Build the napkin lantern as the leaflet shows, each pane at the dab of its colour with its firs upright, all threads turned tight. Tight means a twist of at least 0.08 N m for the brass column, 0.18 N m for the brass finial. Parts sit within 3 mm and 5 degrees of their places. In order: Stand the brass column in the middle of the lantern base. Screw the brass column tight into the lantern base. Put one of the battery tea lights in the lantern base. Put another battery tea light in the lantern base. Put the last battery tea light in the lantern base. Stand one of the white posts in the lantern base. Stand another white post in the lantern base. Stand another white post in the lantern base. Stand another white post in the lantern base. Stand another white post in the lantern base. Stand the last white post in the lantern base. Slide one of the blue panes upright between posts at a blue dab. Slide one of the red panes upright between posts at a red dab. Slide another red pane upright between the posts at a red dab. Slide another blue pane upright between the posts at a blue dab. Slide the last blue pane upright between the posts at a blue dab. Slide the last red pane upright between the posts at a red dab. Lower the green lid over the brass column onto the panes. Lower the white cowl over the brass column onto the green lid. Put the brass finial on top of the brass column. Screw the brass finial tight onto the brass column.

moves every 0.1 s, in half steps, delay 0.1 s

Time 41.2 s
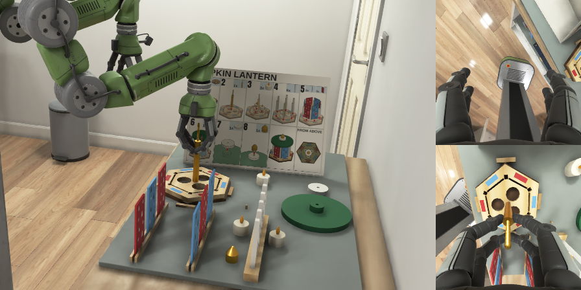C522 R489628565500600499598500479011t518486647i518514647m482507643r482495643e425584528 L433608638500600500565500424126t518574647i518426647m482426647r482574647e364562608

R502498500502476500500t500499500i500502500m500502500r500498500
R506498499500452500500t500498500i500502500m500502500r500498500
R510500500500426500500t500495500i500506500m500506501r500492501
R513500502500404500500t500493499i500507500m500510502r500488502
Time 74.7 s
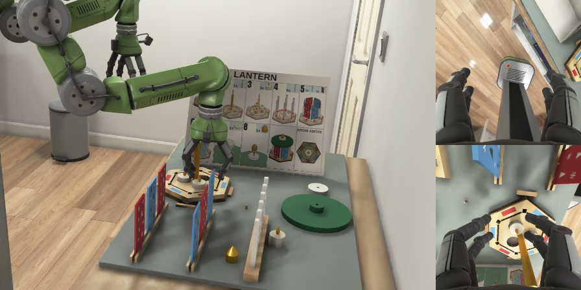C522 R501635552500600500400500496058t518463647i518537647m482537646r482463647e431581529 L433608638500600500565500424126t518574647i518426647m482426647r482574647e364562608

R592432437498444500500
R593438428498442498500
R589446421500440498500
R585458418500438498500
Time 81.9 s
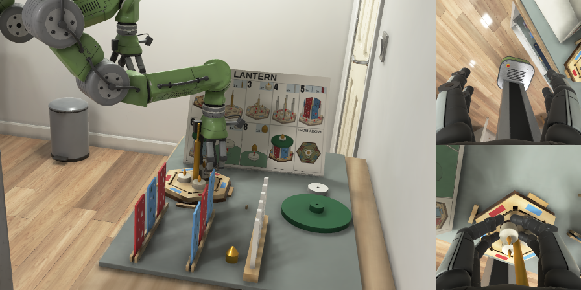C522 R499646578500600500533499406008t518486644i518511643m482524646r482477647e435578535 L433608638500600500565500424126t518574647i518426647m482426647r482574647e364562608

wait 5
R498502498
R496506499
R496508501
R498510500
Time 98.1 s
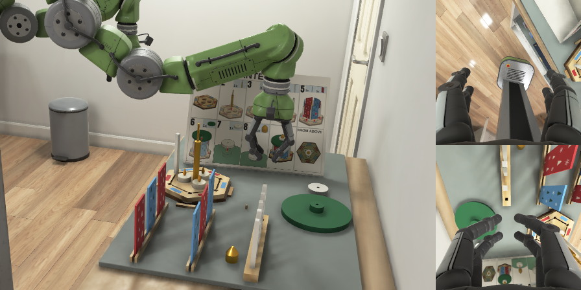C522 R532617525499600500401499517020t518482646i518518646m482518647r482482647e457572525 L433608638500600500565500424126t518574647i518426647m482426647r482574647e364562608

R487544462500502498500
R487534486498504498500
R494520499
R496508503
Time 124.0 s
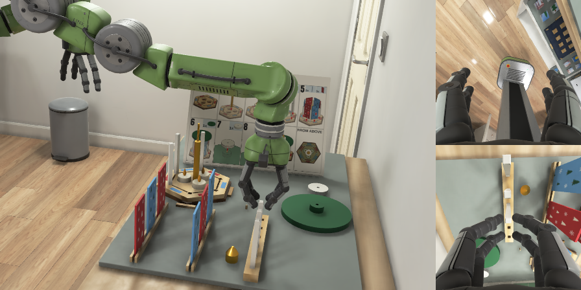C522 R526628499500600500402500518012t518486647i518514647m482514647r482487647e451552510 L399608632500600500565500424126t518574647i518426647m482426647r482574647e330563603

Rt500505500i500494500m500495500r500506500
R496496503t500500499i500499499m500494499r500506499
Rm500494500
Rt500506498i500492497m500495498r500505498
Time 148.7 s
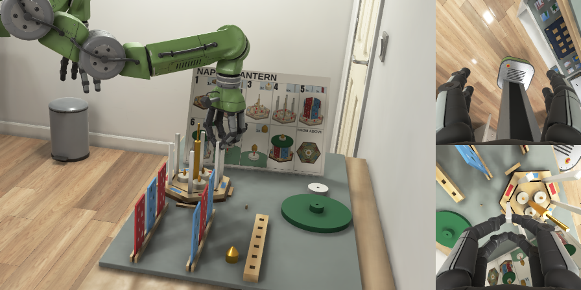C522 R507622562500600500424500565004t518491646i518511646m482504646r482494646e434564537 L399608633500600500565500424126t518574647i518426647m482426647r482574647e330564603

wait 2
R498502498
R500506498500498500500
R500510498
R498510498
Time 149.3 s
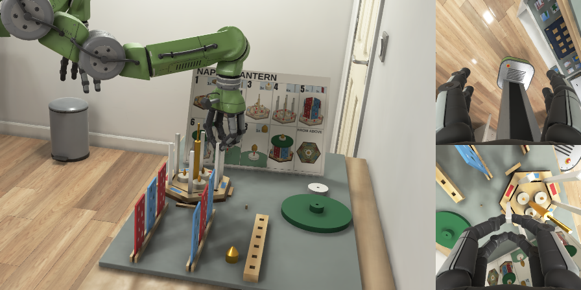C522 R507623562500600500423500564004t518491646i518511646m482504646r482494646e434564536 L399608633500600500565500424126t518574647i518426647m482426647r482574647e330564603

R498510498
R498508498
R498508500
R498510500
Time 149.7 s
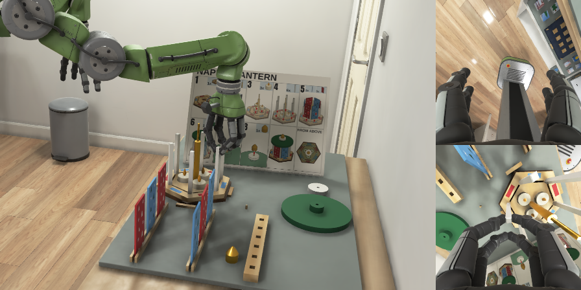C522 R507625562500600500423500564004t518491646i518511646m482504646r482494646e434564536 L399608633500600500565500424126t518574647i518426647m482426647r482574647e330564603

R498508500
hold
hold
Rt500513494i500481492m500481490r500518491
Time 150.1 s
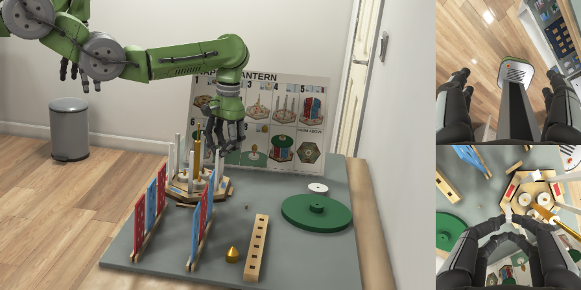C522 R507627562500600500423500564005t518490646i518512646m482504646r482493646e434565536 L399608633500600500565500424126t518574647i518426647m482426647r482574647e330564603

R498500498t500504498i500493497m500493497r500506497
Rt500499500i500501500m500501500r500499500
Rt500499500i500501500m500501500r500499500
Rt500499500i500502500m500502500r500499500
Rt500498500i500502500m500502500r500498500
Rt500494500i500505500m500507500r500493500
Rt500492500i500507500m500511500r500491500
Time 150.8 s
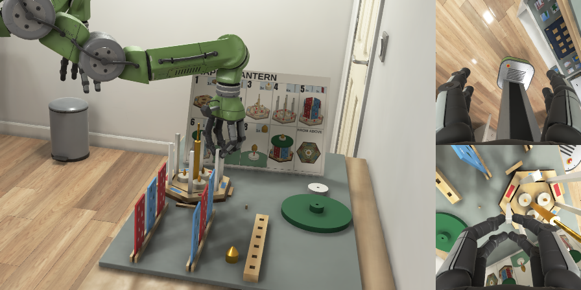C522 R507627562500600500423500564010t518488646i518514646m482507647r482491646e434565536 L399608633500600500565500424126t518574647i518426647m482426647r482574647e330564603

Rt500495500i500505500m500510500
Ri500501500
hold
R498494500
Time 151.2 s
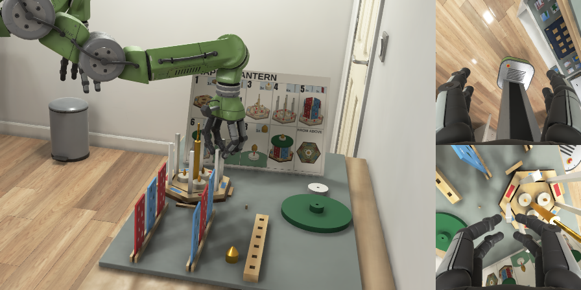C522 R507627562500600500423500564022t518482646i518520646m482517646r482483646e434565536 L399608633500600500565500424126t518574647i518426647m482426647r482574647e330564603

R498490500
R498484500
R498476498r500499500
R496468491500494500500
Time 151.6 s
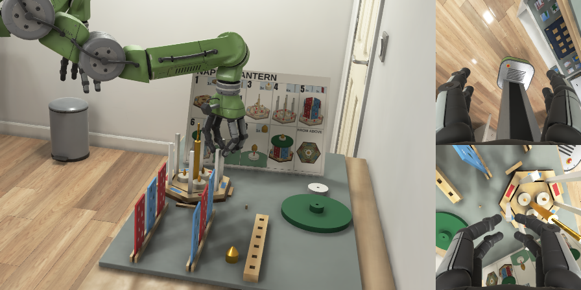C522 R507625562500600500423500564021t518482646i518518646m482518647r482482646e434564536 L399608633500600500565500424126t518574647i518426647m482426647r482574647e330564603

R492462479500488500500
R486468458500480500500
R484474436500472500500
R481488418498468500500
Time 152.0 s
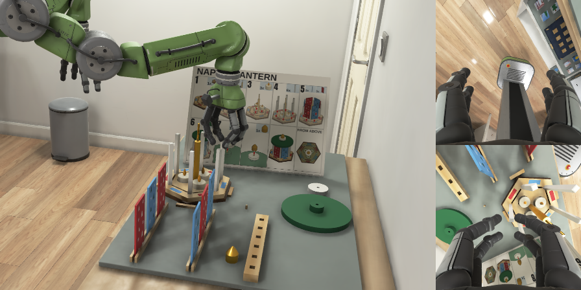C522 R505618555500600500416500555021t518482646i518518646m482518647r482481646e431564532 L399608633500600500565500424126t518574647i518426647m482426647r482574647e330564603

R480500408498466500500
R480514408500466502500
R483522414500468502500
R485530427498472500500
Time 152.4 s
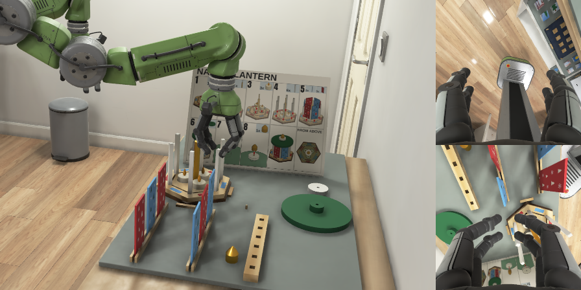C522 R501619536500600501405500533021t518482646i518518646m482518647r482481646e425567524 L399608632500600500565500424126t518574647i518426647m482426647r482574647e330564603

R488534445498478500500
R493530471500486500500
R497522492
R498512500498498498500
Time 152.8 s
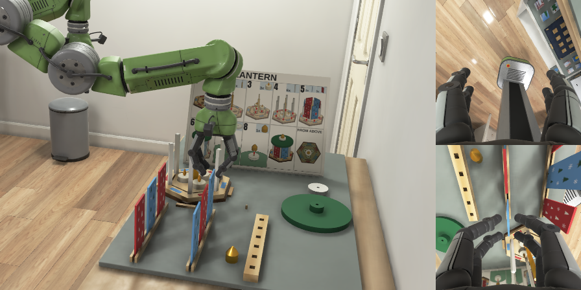C522 R500625526500600501402499519021t518482646i518518646m482518647r482481646e423569522 L399608632500600500565500424126t518574647i518426647m482426647r482574647e330564603

hold
hold
hold
R498506500t500504500i500496500m500495500r500504500e502514500
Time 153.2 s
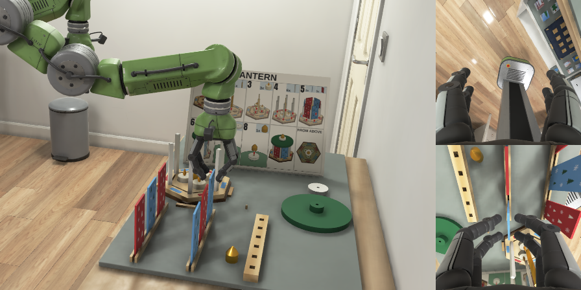C522 R500627526500600500402500518021t518482646i518518646m482518647r482481646e423569522 L399608632500600500565500424126t518574647i518426647m482426647r482574647e330564603

R498512502e504514499
R498508502t500504500m500495500r500504500
R500500500t500504500i500496500m500495500r500504500
Rt500504500i500496500m500495500r500504500
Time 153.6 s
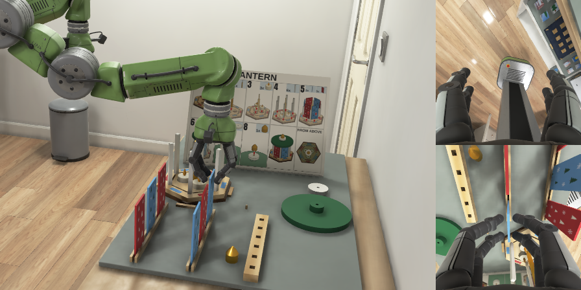C522 R500628526500600500402500518013t518486646i518515646m482513647r482485646e423571522 L399608632500600500565500424126t518574647i518426647m482426647r482574647e330564603

Rt500504500m500495500r500504500
Rt500504500i500496500m500495500r500504500
Rt500504500i500496500m500495500r500504500
Rt501502500i500496500m500498499r500504500
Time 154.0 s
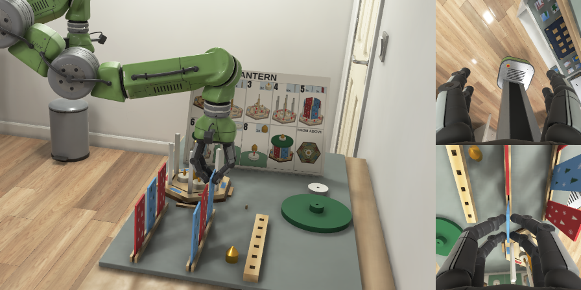C522 R500628526500600500402500518004t518491646i518510646m482508647r482490646e423571522 L399608632500600500565500424126t518574647i518426647m482426647r482574647e330564603

Rt501499500i500496500m500500499r500505500
Rt500501500i500499500m500496499r500501500
R498496500t500507497i500492496m500488495r500508496
R496484499t500512494i500486492m500481491r500515492
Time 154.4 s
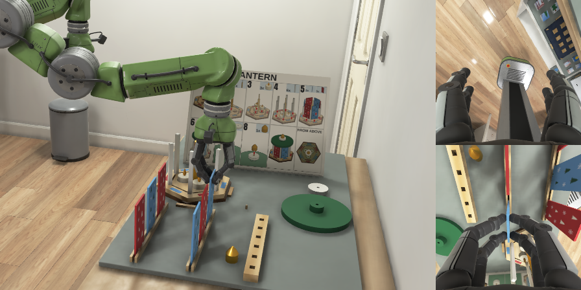C522 R500628526500600500402500518002t518491647i518509647m482508647r482491647e423571522 L399608632500600500565500424126t518574647i518426647m482426647r482574647e330564603

R498468500t500514493i500482490m500479489r500520489
R501456506i500483491r500519490
R505452517500498500500
R514458534
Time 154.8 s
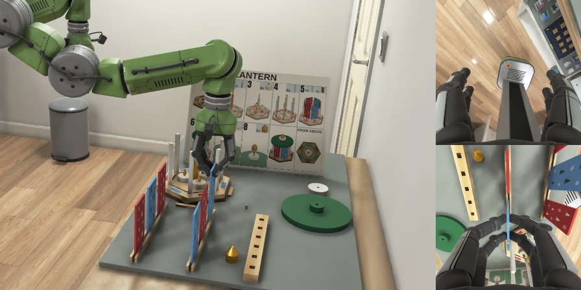C522 R500621527500600500402500518000t518493646i518507645m482506646r482492646e424569523 L399608632500600500565500424126t518574647i518426647m482426647r482574647e330564603

R524468553500498502500
R528480568500498502500
R530490578500498500500
R529496582
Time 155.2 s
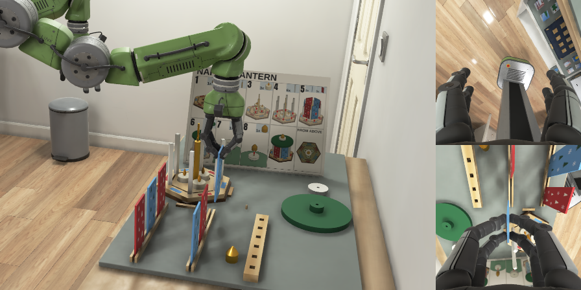C522 R506616539499600500401499517000t518493646i518507645m482506646r482492646e432564528 L399608632500600500565500424126t518574647i518426647m482426647r482574647e330564603

R525500583
R516504580
R509508574
R501510563502502498500
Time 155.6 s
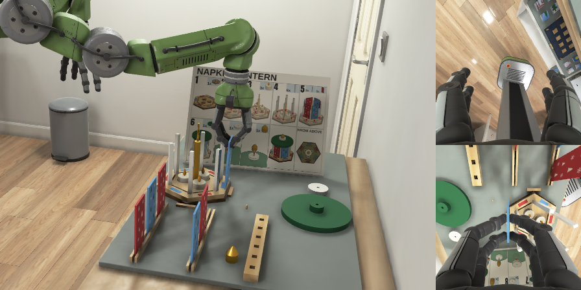C522 R511617557499600499401499516000t518493646i518507645m482506646r482492646e438560536 L399608633500600500565500424126t518574647i518426647m482426647r482574647e330564603

R495510550
R489510530502502500500
R488506514502502500500
R492504503
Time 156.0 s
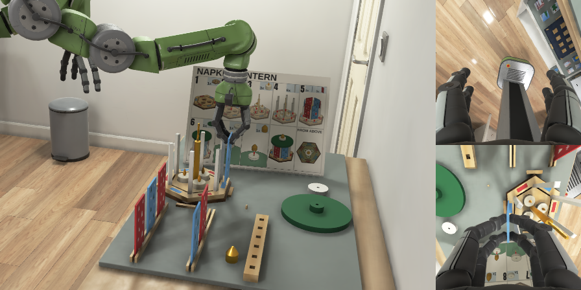C522 R510619567499600500402500518000t518493646i518507645m482506646r482492646e438561539 L399608633500600500565500424126t518574647i518426647m482426647r482574647e330564603

R496506499
R498506498
R498504498
R498502500
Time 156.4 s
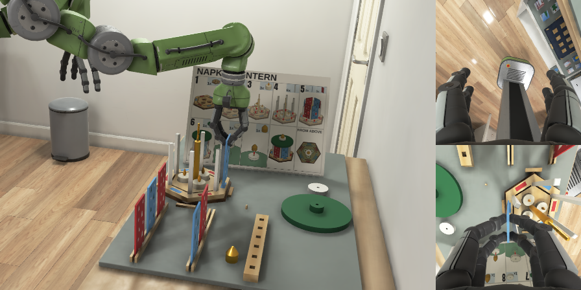C522 R510621567500600500402500518000t518493646i518507645m482506646r482492646e438561539 L399608632500600500565500424126t518574647i518426647m482426647r482574647e330564603

R498502500
R498502498
hold
hold
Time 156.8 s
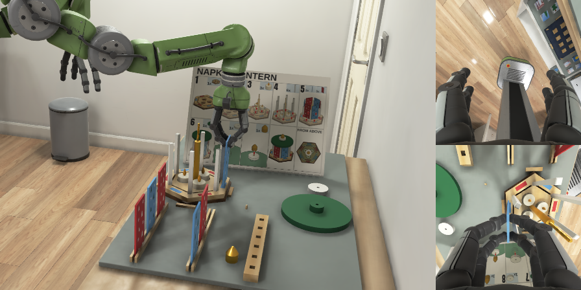C522 R510622567500600500402500518000t518493646i518507645m482506646r482492646e438562539 L399608633500600500565500424126t518574647i518426647m482426647r482574647e330564603

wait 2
R496498501
R492500501
R488500502500498500500
R486500500
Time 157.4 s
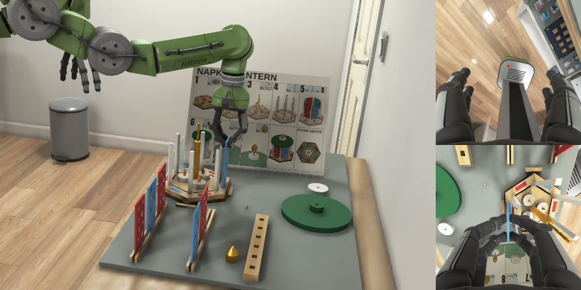C522 R509622567500600500402500518000t518493646i518507645m482506646r482492646e437562539 L399608633500600500565500424126t518574647i518426647m482426647r482574647e330564603

R484500501498498500500
R486500502
R486500502500498500500
R490504500
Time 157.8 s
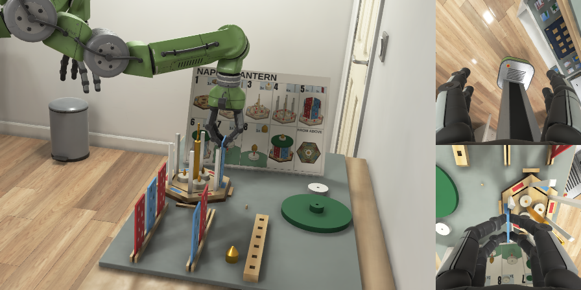C522 R506622567500600499401500517000t518493646i518507645m482506646r482492646e434564539 L399608632500600500565500424126t518574647i518426647m482426647r482574647e330564603

R494506499i501483492m501480490r501519490
R498508500
R498510500
R500510500
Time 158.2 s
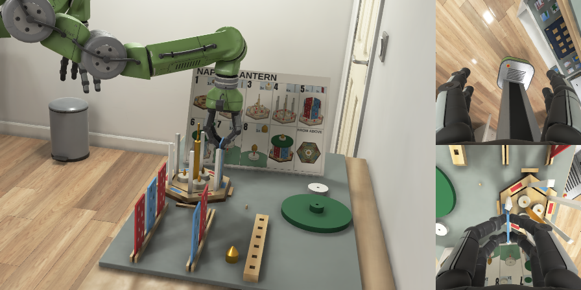C522 R506624567500600499401500516000t518493646i518507646m482506646r482492646e434564539 L399608633500600500565500424126t518574647i518426647m482426647r482574647e330564603

R502508500
R500506498
R498504498
R498502498
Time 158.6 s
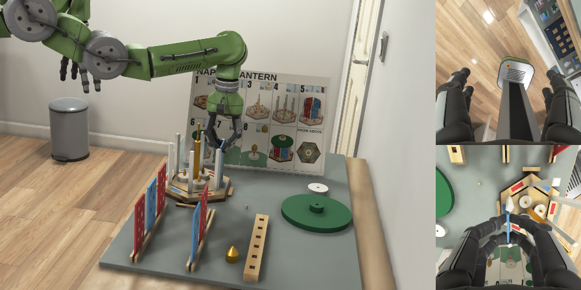C522 R506626567499600500401500516000t518493646i518507646m482506646r482492646e434564539 L399608633500600500565500424126t518574647i518426647m482426647r482574647e330564603

Rt499512494i501483491m501481490r501519489
Ri501483491m501481490r501519489
Ri501483492m501481490r501519490
Rt500495499i500503500m500503500r500497500
hold
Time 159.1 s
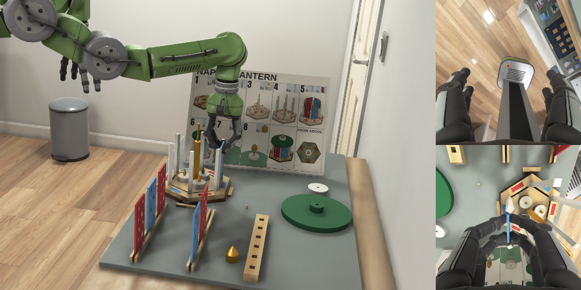C522 R506627567500600500401500516000t518492646i518507646m482507646r482491646e434565539 L399608633500600500565500424126t518574647i518426647m482426647r482574647e330564603

Rt501495499m500503500r500497500
Rt501494499i500504499m500504499r500496499
Rt500494501
Ri500505500m500504499r500496500
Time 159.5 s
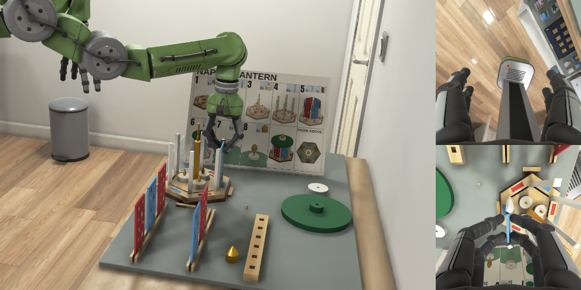C522 R506626567500600500401500516011t519484645i518511645m482511646r482487645e434565539 L399608633500600500565500424126t518574647i518426647m482426647r482574647e330564603

Rt500497502i500507502m500505501r500494502
Rt500498501i500507502m500506501r500494501
Rm500506501r500496501
hold
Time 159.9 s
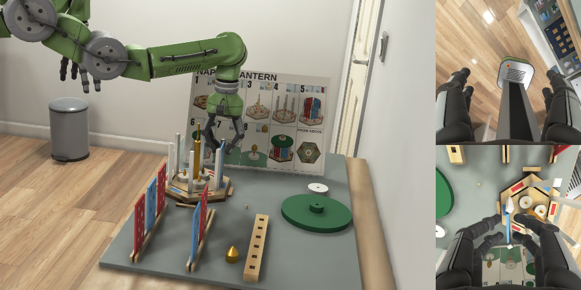C522 R506627567500600500401500516021t518481646i518518646m482517646r482481646e434565539 L399608633500600500565500424126t518574647i518426647m482426647r482574647e330564603

hold
R496498499t500501500i500498500m500499500r500501500
R494498499t500505500i500495500m500495500r500505500
hold
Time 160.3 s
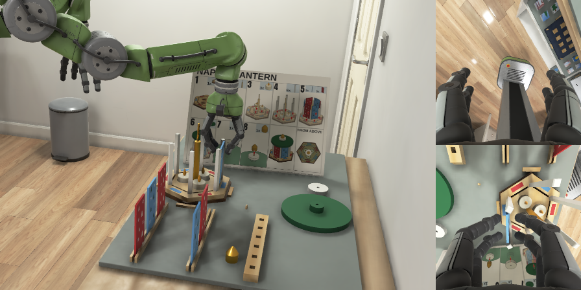C522 R506627567500600500401500516019t518482646i518518647m482518647r482482647e434565539 L399608633500600500565500424126t518574647i518426647m482426647r482574647e330564603

Rt500505500i500495500m500495500r500505500
Rt500505500i500495500m500495500r500505500
Rt500505500i500495500m500495500r500505500
Rt500505500i500495500m500495500r500505500
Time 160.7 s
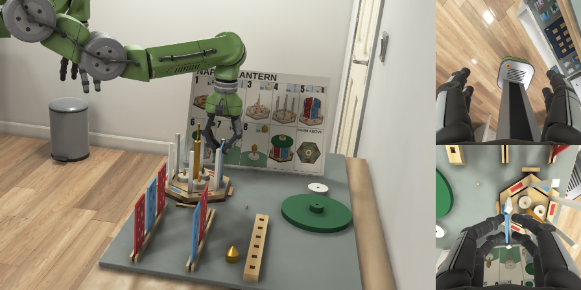C522 R506626567500600500401500516006t518489646i518512647m482511647r482488647e434565539 L399608633500600500565500424126t518574647i518426647m482426647r482574647e330564603

Rt500505500i500495500m500495500r500505500
Rt500505500i500495500m500495500r500505500
Rt500501499i500498499m500499499r500502499
Rt500505497i500491496m500491496r500508496
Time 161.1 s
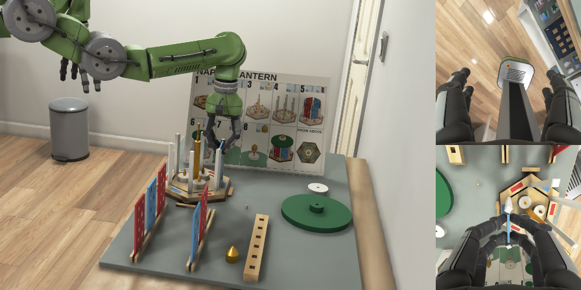C522 R506626567500600500401500516001t518492647i518509648m482509647r482491647e434565539 L399608633500600500565500424126t518574647i518426647m482426647r482574647e330564603

Rt500510495i500484492m500484492r500515492
R498496500t500514493i500480490m500480490r500519490
R498494500
R500494498
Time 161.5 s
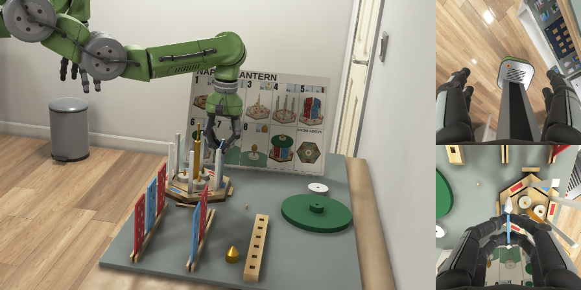C522 R506626567500600500401500516000t518493646i518508646m482507646r482492646e434565539 L399608633500600500565500424126t518574647i518426647m482426647r482574647e330564603

R502498498
R500502500
R498504500
hold
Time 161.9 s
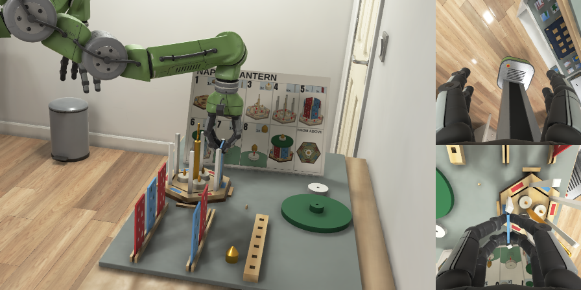C522 R506627567500600499401500516000t518493646i518508646m482507646r482492646e434565539 L399608633500600500565500424126t518574647i518426647m482426647r482574647e330564603

hold
R498498498t500496499i500503499m500503499r500497499
Ri500503500m500503500
Rt500495499i500503500m500503500r500497500
Rt500495499i500504500m500504500r500496500
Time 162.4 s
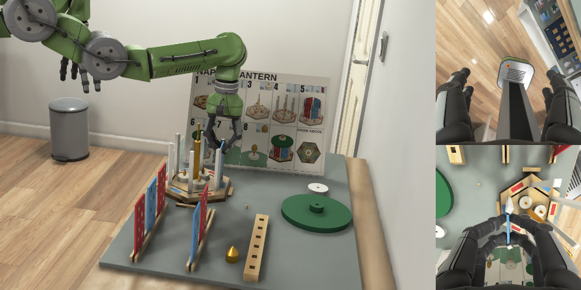C522 R506627567500600500401500516003t518490645i518509646m482509646r482490646e434565539 L399608633500600500565500424126t518574647i518426647m482426647r482574647e330564603

Rt500492501r500496500
Ri500504500m500504500r500495500
Ri500505501m500505501r500494501
Rt500498501i500505501m500505501r500494501
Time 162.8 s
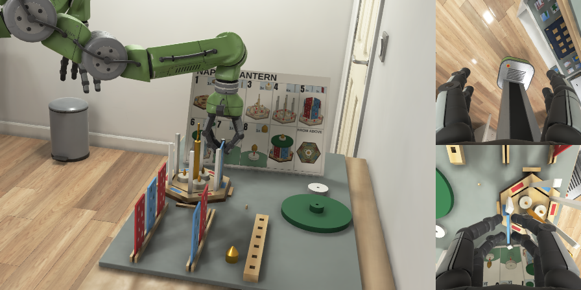C522 R506627567500600500401500516014t518482646i518513646m482513646r482486645e434565539 L399608633500600500565500424126t518574647i518426647m482426647r482574647e330564603

Ri500505501m500505501r500496501
Rm500504500
Ri500502500
hold
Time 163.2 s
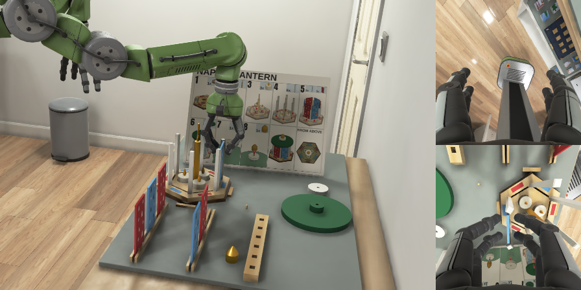C522 R506627567500600500401500516022t518480647i518519647m482519647r482481647e434565539 L399608633500600500565500424126t518574647i518426647m482426647r482574647e330564603

R498496500
R498484500
R500468498
R496452480500504500500
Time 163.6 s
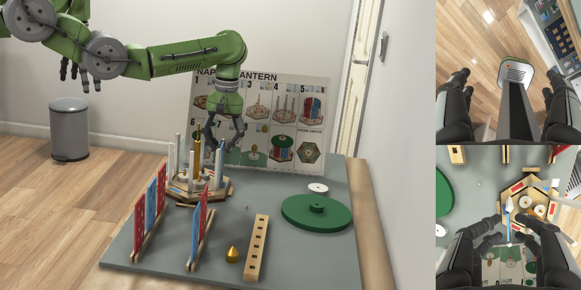C522 R506623567500600500401500516022t518480647i518519647m482519646r482481647e434564539 L399608633500600500565500424126t518574647i518426647m482426647r482574647e330564603

R489440463502506500500
R466446447500506500500
R442460439500504500500
R417478435
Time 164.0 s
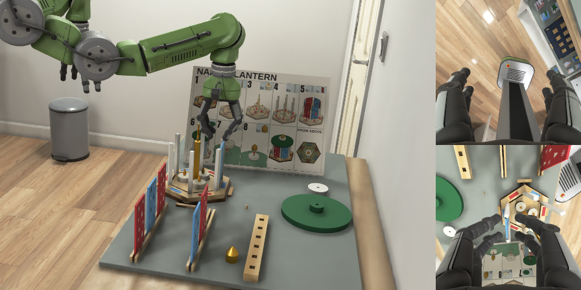C522 R500613557501600500402501520022t518480647i518519647m482520646r482481647e427566533 L399608633500600500565500424126t518574647i518426647m482426647r482574647e330564603

R403494434
R399510435498498502500
R401522436
R416532440498498502500
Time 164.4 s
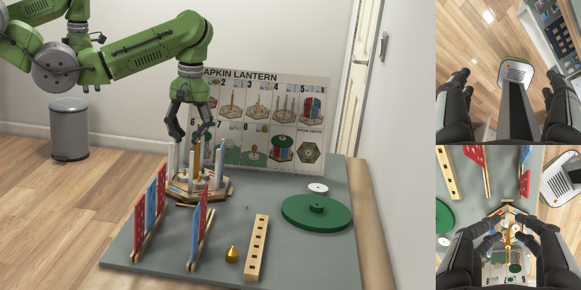C522 R479614543501600501402501519022t518480647i518519647m482520646r482481647e407571525 L399608632500600500565500424126t518574647i518426647m482426647r482574647e330564603

R435540443498498502500
R461546450
R481548463
R496538478
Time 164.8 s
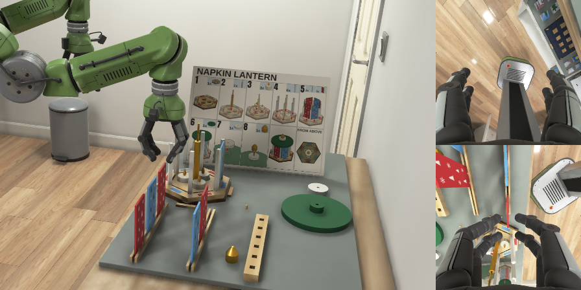C522 R470623533500600500402500518022t518480647i518519647m482520646r482481647e395576521 L399608632500600500565500424126t518574647i518426647m482426647r482574647e331564603

R501524492
R500512498
hold
hold
